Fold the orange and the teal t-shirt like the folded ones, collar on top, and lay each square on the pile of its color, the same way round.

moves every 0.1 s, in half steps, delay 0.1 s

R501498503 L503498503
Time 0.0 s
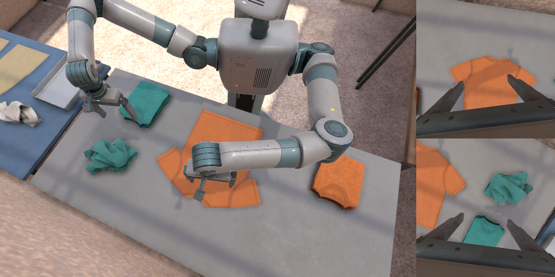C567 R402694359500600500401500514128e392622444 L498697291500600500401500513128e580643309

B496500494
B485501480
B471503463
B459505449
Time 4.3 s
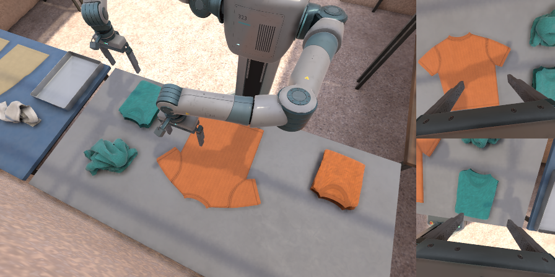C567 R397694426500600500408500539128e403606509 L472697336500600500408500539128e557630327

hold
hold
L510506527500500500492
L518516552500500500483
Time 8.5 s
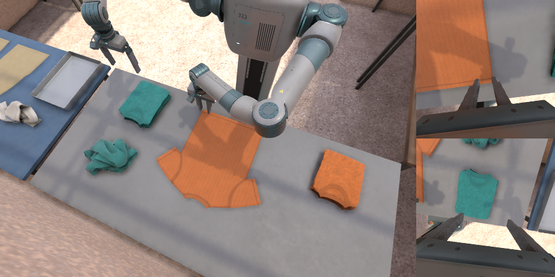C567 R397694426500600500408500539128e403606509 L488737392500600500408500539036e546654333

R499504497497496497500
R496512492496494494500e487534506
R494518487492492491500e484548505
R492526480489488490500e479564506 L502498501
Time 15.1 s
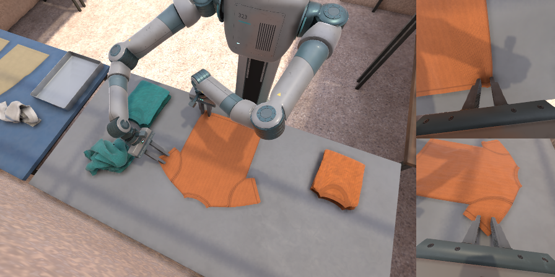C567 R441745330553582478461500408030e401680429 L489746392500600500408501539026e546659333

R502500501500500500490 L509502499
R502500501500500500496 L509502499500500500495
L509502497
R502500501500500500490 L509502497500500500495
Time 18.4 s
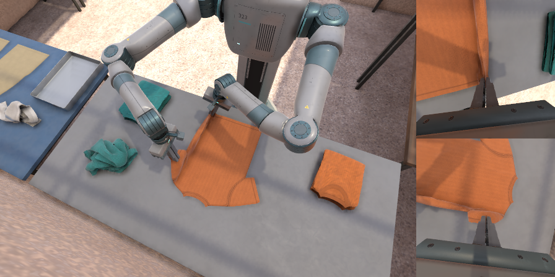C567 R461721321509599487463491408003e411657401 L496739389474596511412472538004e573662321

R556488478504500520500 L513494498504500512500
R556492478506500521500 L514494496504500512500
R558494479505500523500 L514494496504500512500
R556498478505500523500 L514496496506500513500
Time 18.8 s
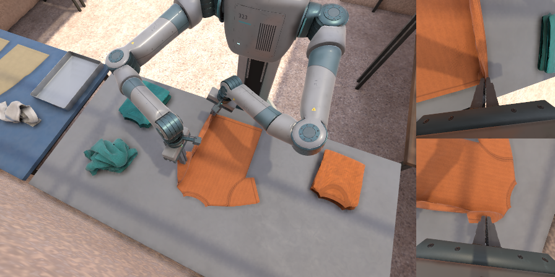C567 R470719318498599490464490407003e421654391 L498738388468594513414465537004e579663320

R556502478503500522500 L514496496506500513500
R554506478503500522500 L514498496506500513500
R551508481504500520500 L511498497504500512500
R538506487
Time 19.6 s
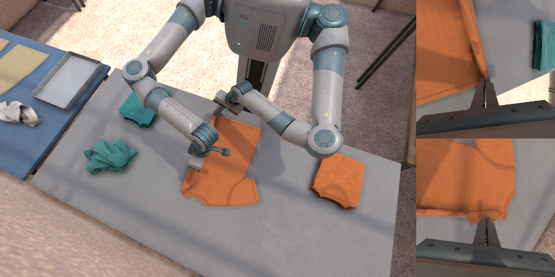C567 R482721313481598493465487407003e436652379 L501738387460590517417456535004e589667318

R501498503
hold
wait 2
R499500504 L499500504
hold
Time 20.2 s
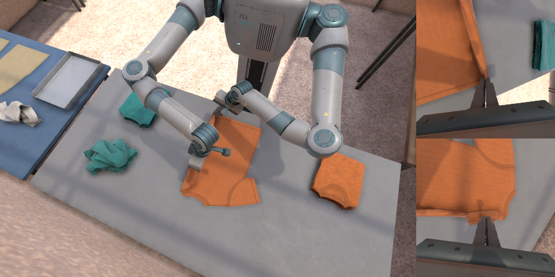C567 R482721313481598493465487407003e436652379 L501738387460590517417456535004e589667318

hold
hold
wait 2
R514504496500498506500 L504500501503500505500
R528510491502500513500 L506500500504500508500
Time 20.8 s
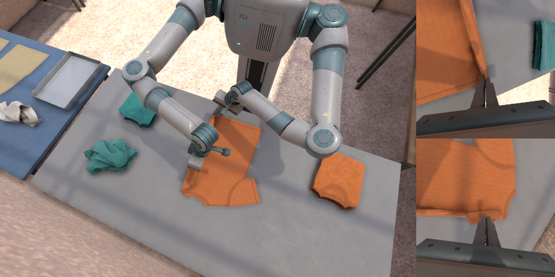C567 R482721313481598493466487407003e436653379 L501738387459590517418456535004e589668318

R541518484504500518500 L511502499505500510500
R546522482504500520500 L511502497504500512500
R541526484503500522500e578504461 L511504497504500512500
R539528485503500522500e582504462 L509504499504500512500
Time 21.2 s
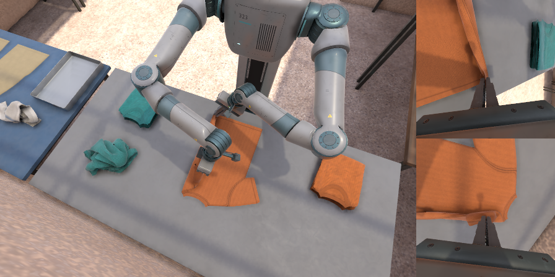C567 R488725310471596496467486407003e447653372 L502738386454587519420450534004e596671318

R534530488503500522500 L508506501504500512500
R531532489504498520500 L506506500504500512500
R527536490504498520500 L506506500506500513500
R524538491504500520500 L504508499506500513500
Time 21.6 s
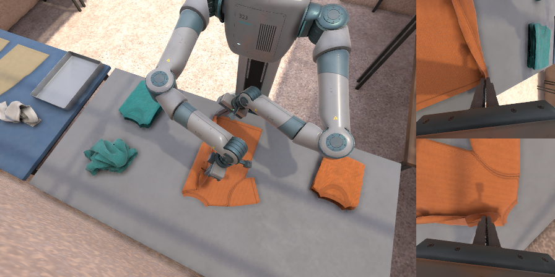C567 R493730308460592498469484406003e459655367 L503740386449583522424444533004e603675319

R519540494503500522500 L504508501506500513500
R516542495503500522500 L502508501504500512500
R511542497503498522500 L502510501504500512500
R509540499502498520500 L501510503505500510500
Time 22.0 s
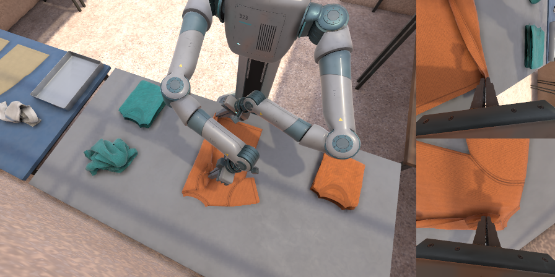C567 R496737306449586500471483406003e471659365 L504741386443579524428438531004e610679320

R504530501501500515500 L501508503504500508500
hold
hold
R497500503500500500500
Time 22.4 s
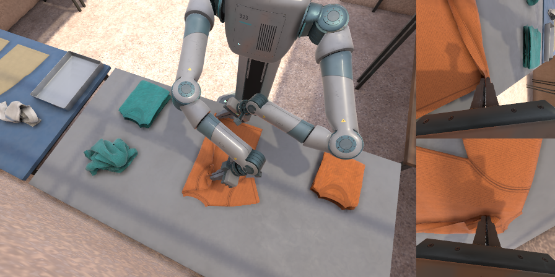C567 R497741306444583501472482406003e477662364 L504742386441576525430436530004e613681321

hold
R499498502 L499498502
hold
hold
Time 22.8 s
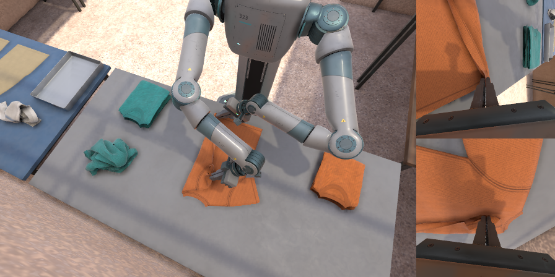C567 R497741306444583501472482406003e477662364 L504742386441576525430436530004e613681321

hold
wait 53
R488484504499500491500
R478470508497502482500
R467458510496502473500
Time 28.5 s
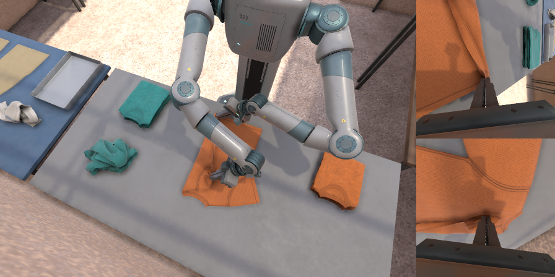C567 R496740306447585501471483406003e473661365 L504742386441576526430435530004e613681321

R462454513497504472500
R460454514497504472500
R460456514497504472500
R458460513497502472500
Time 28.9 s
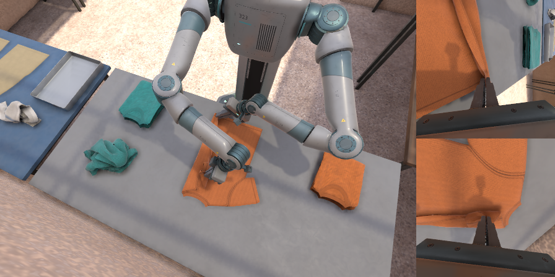C567 R490733308461592500467486407003e457657368 L504742386441576526430436530004e613681321

R458464513497502472500e411484538
R455468515497502470500e415488539
R453472516497504472500e418494542
R450476517497504472500e420496545
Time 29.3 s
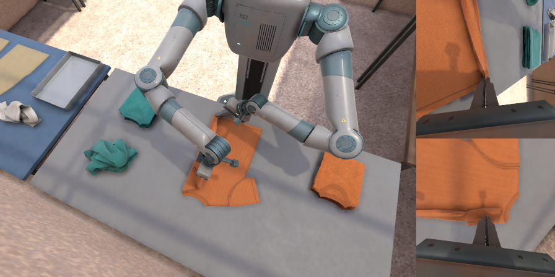C567 R483728310476597499464490407003e443655375 L504742386441576526430436530004e613681321

R446478518498502474500e423502548
R439480520498500474500e421504554
R434482522498500474500
R431484523498500474500
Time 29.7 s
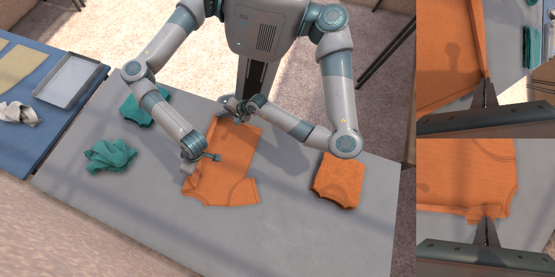C567 R473725313490599498462494408003e430655383 L504742386441576526430436530004e613681321

R437486523498500474500
R448488518497500476500
R464492513499500478500
R481494506498500493500
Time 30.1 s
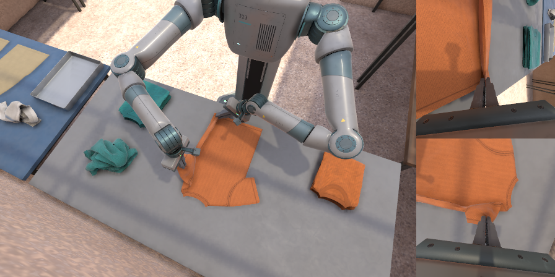C567 R464723315503600497461499408003e420657392 L504742386441577525430436530004e613681321

R498498499501500511500
R515500494501500523500
R527502490503498530500
R536504487504498533500
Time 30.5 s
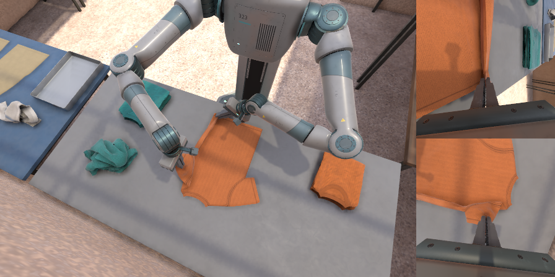C567 R465723315496600498462496408003e423655389 L504742386441577525430436530004e613681321

R541506484503498535500
R544508483503500535500
R546508482501500534500
R546510484501498534500
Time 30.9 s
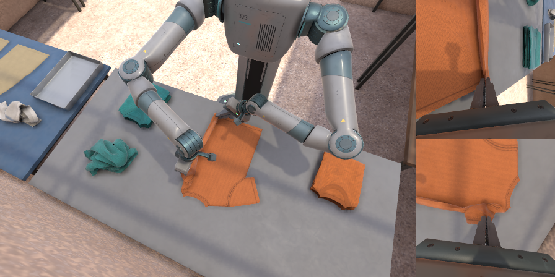C567 R472725312478597500463491407003e435654380 L504742386441577525430436530004e613681321

R544510483501498534500
R539512485503498530500e590498450
R536514487504498527500e586500457
R532518487504498525500
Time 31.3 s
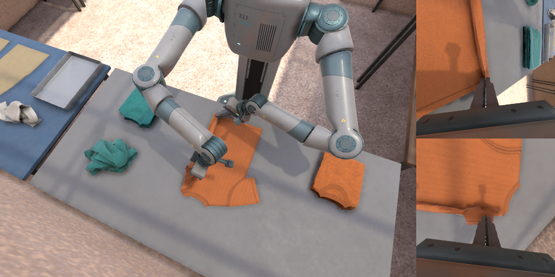C567 R478727309461592501466487407003e448653372 L504742386441576525430436530004e613681321

R531520489505496523500
R531524489505496523500
R531526489505496523500
R531530489504498525500
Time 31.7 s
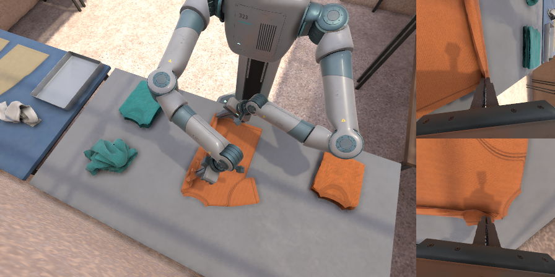C567 R483731307450587504469486406003e461655367 L504742386441577525430436530004e613681322

R530532491504498525500
R530534491503498524500
R528536491503496522500
R528540491503496522500
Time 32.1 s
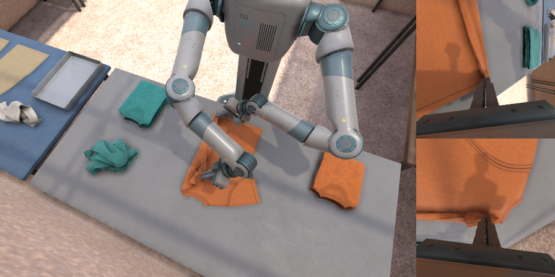C567 R488737305439579505472485405003e475660364 L504742386441576525430436530004e613681322

R526538492504496520500
R521526494503498516500
hold
hold
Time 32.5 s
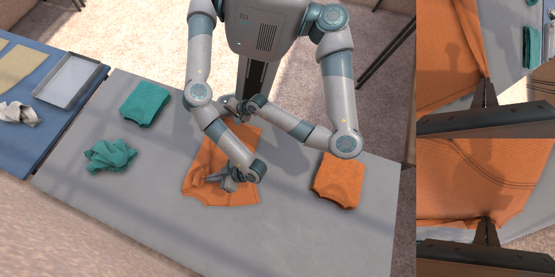C567 R492742304432573507474485405003e488665363 L504742386441576525430436530004e613681321

hold
hold
hold
hold
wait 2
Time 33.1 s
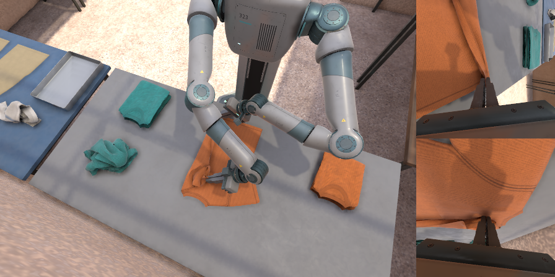C567 R492742304432573507475485405003e488665363 L504742386441576525430436530004e613681322

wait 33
R504498501498498499500
R509498499496496499500 L501500503499500502500
R511498497494496498500 L504500501501500503500
R514498496492496499500
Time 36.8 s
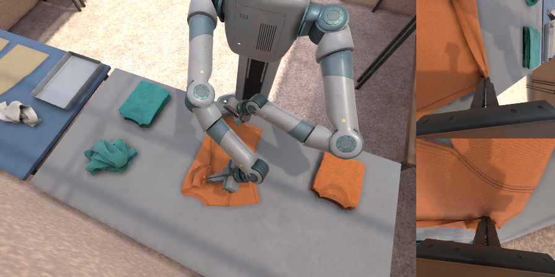C567 R493742304432573505476484404003e488665363 L504742386440576525430435530004e614681322

R515498494492496499500 L504500501501500503500
R516498495494494500500 L504502501501500503500
R515498494494494498500 L504502501501500504500
R514498496494496498500
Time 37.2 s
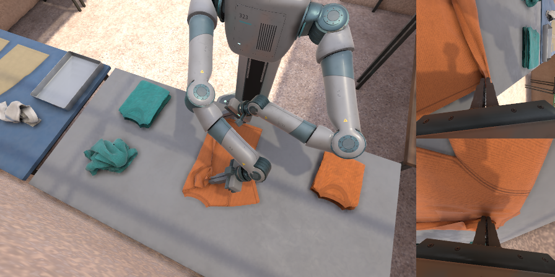C567 R496742303432573501478480404003e489665363 L505742385439575526431434529004e616682322

R509498497
hold
hold
hold
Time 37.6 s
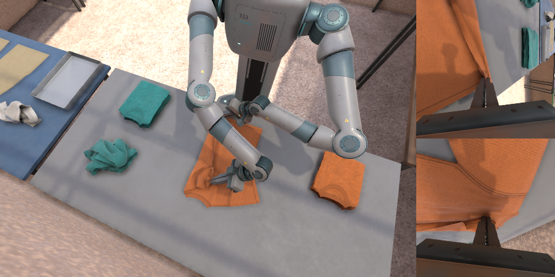C567 R497742302432574499478479405003e489665363 L505743385438574526432433529004e617682322

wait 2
R496480505499500491500
R493462508497500482500e446464497
R488444511498502474500
R484438511499504470500
R479436512500504468500
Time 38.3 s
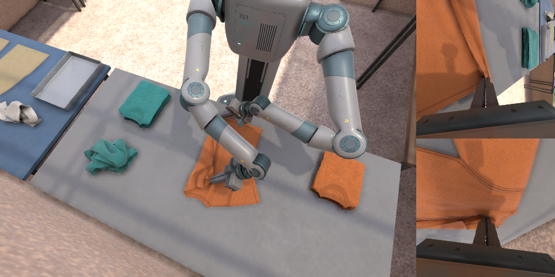C567 R496737303439579499476480405003e479659363 L505743385438574526432433529004e617682322

R477438513500504468500
R472440516497504470500
R466442518497504470500
R460444518497504470500
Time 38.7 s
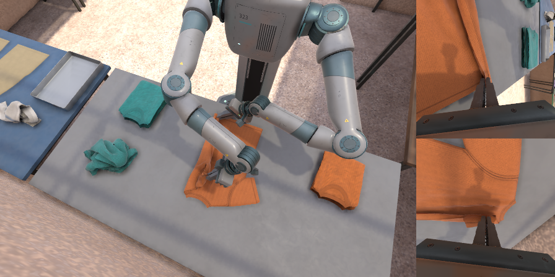C567 R492728304453588499471484406003e464653366 L505742385438574526432433529004e617682322

R458446520500504468500
R455452521500504468500
R453458522500504468500
R448462525497504470500
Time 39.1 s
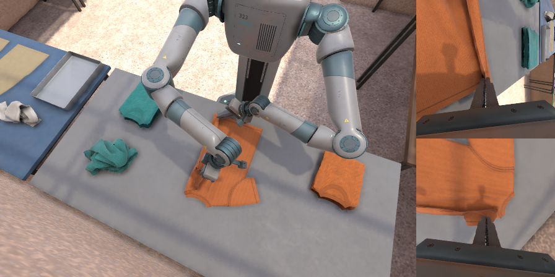C567 R486720307468595500467489406003e449650372 L505743385438574526432433529004e617682322

R445466526499504470500
R442472527499504470500e416500550
R442478527499504470500e419504553
R441484527497504470500e420506556 L501500503
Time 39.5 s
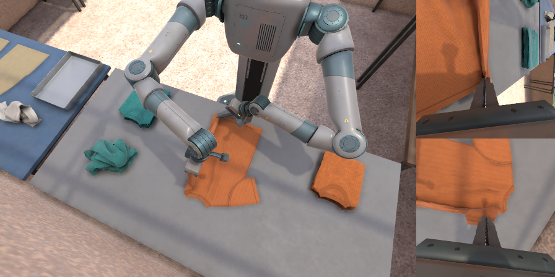C567 R477716311484599500464494407003e434650380 L505742385438574526432433529004e617682322

R443488525497504470500 Le499490496
R458492520
hold
R492496506499500496500
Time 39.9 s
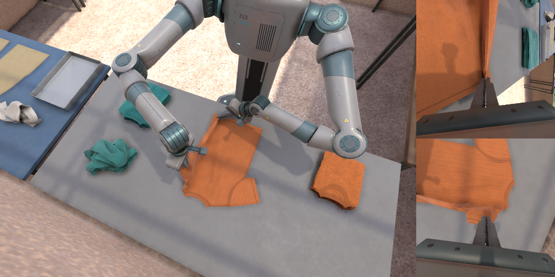C567 R469714314499600499461499408003e424651387 L505743385438574526432433529004e617681322

hold
hold
hold
hold
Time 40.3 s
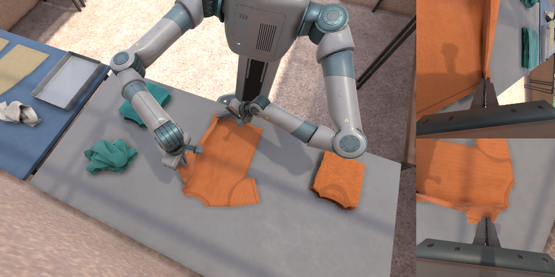C567 R469714314500600499461499408003e424651388 L505743385438574526432433529004e617681322

R494500504
R492504506
R487508506
R487510508
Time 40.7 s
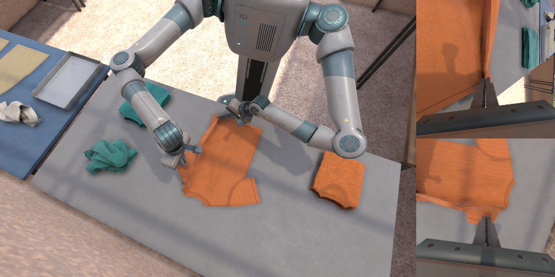C567 R468714315500600499461499408003e423651388 L505743385438574526432433529004e617681322

R485510508
R489508507
R502504501502500507500
R518502496502498513500
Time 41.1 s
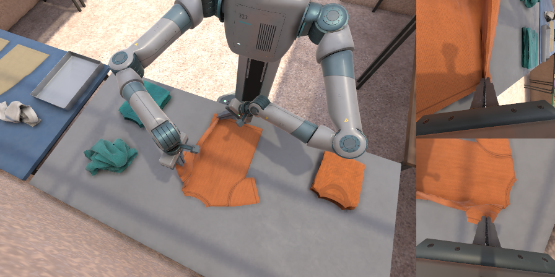C567 R465716316500600499461499408003e422652389 L505743385438574526432433529004e617681322

R531500489503498518500
R539500485501498522500
R539500485501498522500
R539502485501498522500
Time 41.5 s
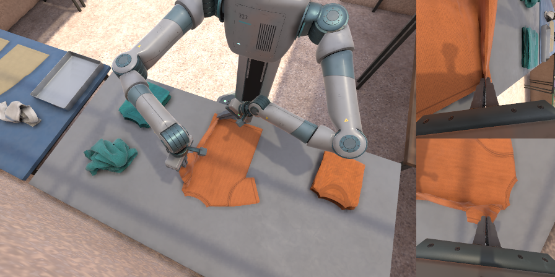C567 R470717314491600501462497407003e429651383 L505743385438574526432433529004e617681322

R539506485499498521500
R539510485501498522500
R539512485501498522500
R539514485501498522500
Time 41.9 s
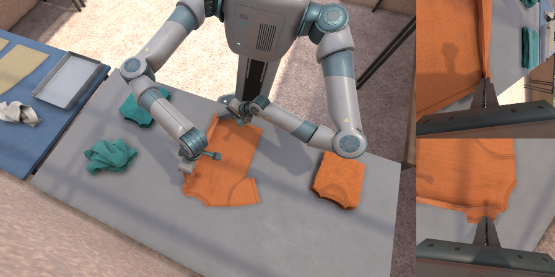C567 R476718311479598501464494407003e439650377 L505743385438574526431433529004e617681322

R536516487501498522500
R536518487501498522500
R534520488501496522500
R532522487501496522500
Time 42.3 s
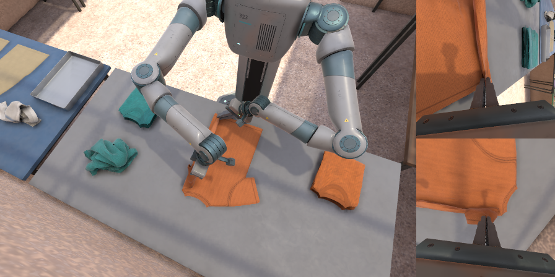C567 R482721309468595502466491407003e449651371 L505743385438574526432433529004e617681322

R531524489499496521500
R529526489499498521500
R528528491499498521500
R526530492501498522500
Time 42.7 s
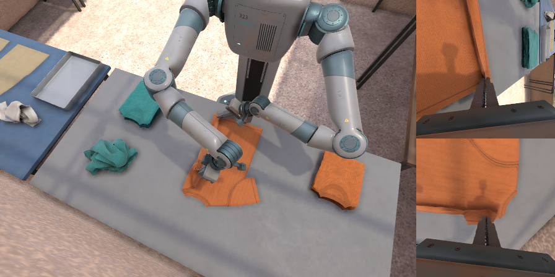C567 R487725307457590502469488406003e460653367 L505743385438574526432433529004e617681322

R524532491501496522500
R522534492501496522500
R521534494499496521500
R519536494499498521500
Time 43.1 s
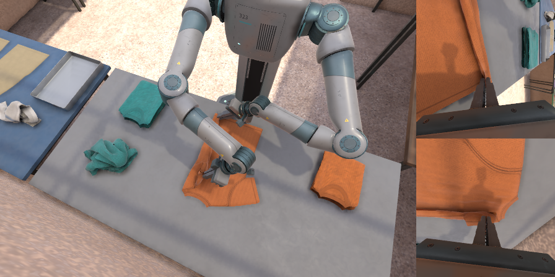C567 R491731305447585503472485405003e471657364 L505743385438574526432433529004e617681322

R516536495499498521500
R514538496502498520500
R511540497502496520500
R509538497500496519500
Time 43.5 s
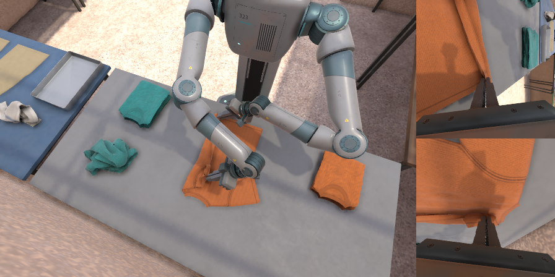C567 R493737304438578503474483405003e482662363 L505743385438574526432433529004e617681322

R507528498499496515500
hold
hold
hold
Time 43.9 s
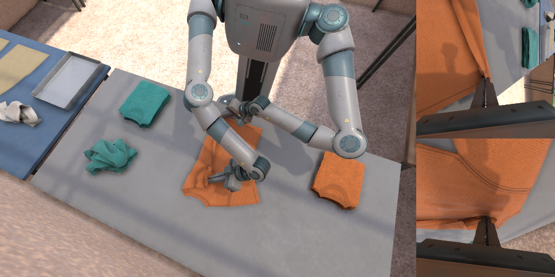C567 R495741303432573502477482404003e487665363 L506743385438574526432433529004e617681322

hold
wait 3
R497498503
hold
hold
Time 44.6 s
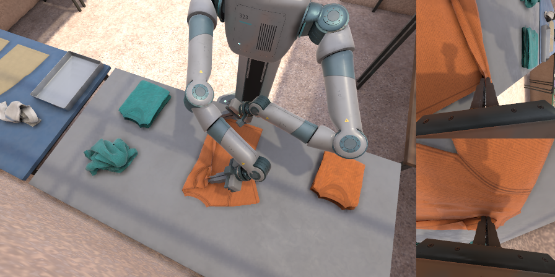C567 R494742303432573502477482404003e487665363 L505743385438574526432433529004e617681322

R497498501
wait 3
R499498504500500500510 L499498504500500500510
R499498502500500500507 L499498504500500500504
hold
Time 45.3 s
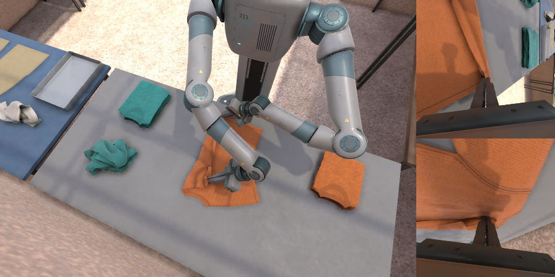C567 R494742303432573502477482404013e487665363 L505743385438574526432433529012e617681322

L499498502
hold
R499498504
hold
L499498502
hold
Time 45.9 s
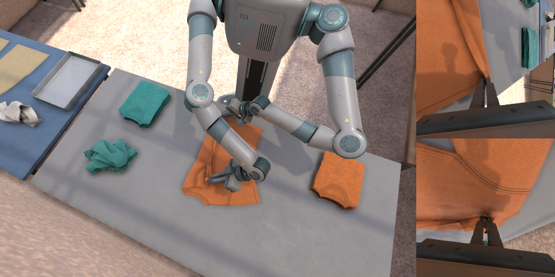C567 R494742303432573502477482404010e487665363 L505742385438574526432433529006e617681322

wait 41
R499498502500500500510 L499498502500500500506
L501498503
R501498503500500500515 L501496503500500500512
R501496503 L504494501
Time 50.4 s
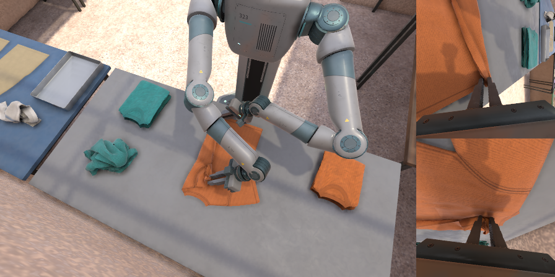C567 R494742303432573502477482404029e488665363 L506742385438574526432433529018e617681322

R503496503500500500504 L504492501
R506492500 L506488500
R513490498500500500503 L509484499500502500504
R522484497e533490496 L516480495
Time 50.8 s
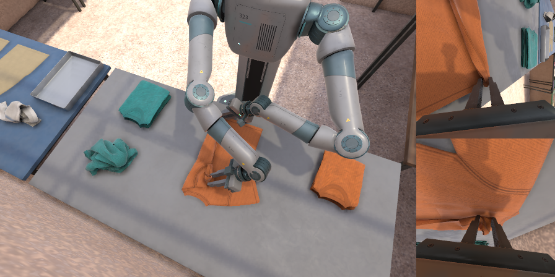C567 R495741303432573502477482404036e489665363 L506741385438574526432433529022e618680322

R531478496500500500503 L523476493
R534472494 L528472491500500500500
R534470494499500497500 L531470489499500497505
R528468497496502488500 L532470487496500488500
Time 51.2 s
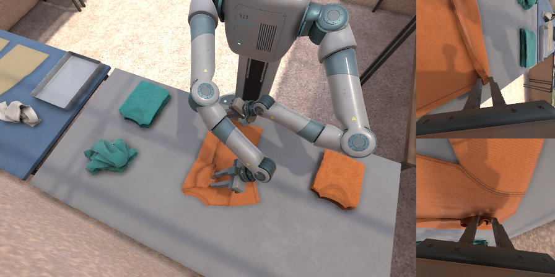C567 R500738302432573503477482404039e494663363 L510738383438574526432433529027e623675321

R524466497493502477500 L534470488491500478503
R520464498490502467500 L536468487487500468500
R518460497489502465500 L539466485485500463503
R518456497489502463500 L544464483483500463500e442396477
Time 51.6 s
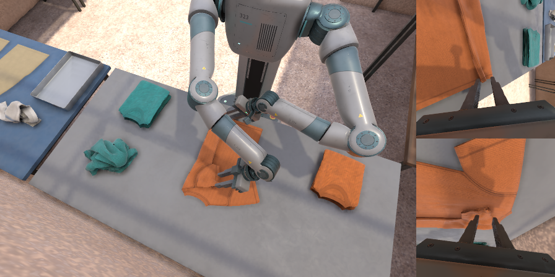C567 R504733301441581500474481405039e486658362 L516733381447582523425442532033e619664318

R517452499489502463500 L549464480483500463504e442394483
R515448499490502461500 L552462477484500461500e448394487
R515446501488502460500 L554460478484500461503
R513444500488504460500 L554458476484500461500
